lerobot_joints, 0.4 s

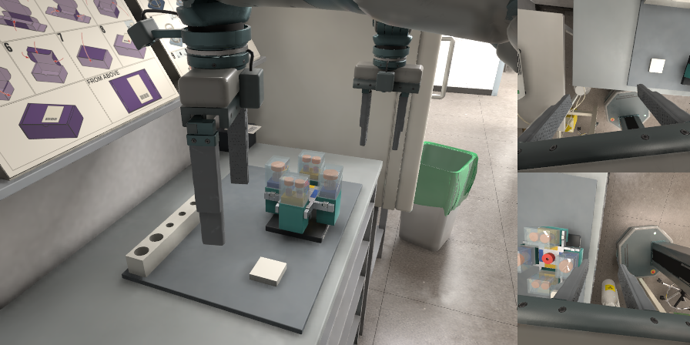R joints 130 51 -120 139 -72 74 3, 403 -238 1137, 0 0 -100, -97 24 0, 57. L joints 122 33 -112 90 -64 87 -129, 635 204 1231, 0 0 -100, 0 -100 0, 128. Torso joints 787. Base. Camera 523 620 1484, 15 -88 -45, -99 -16 -2
{"right_j1.pos": 130.5, "right_j2.pos": 50.7, "right_j3.pos": -120.0, "right_j4.pos": 139.0, "right_j5.pos": -71.6, "right_j6.pos": 73.9, "right_j7.pos": 2.9, "right_grip.pos": 45, "left_j1.pos": 122.1, "left_j2.pos": 33.0, "left_j3.pos": -111.8, "left_j4.pos": 89.6, "left_j5.pos": -63.5, "left_j6.pos": 87.5, "left_j7.pos": -129.1, "left_grip.pos": 100, "t1.pos": 786.9, "forward.pos": 0.0, "left.pos": 0.0, "turn_left.pos": 0.0}

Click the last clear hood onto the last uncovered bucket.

{"done": true}
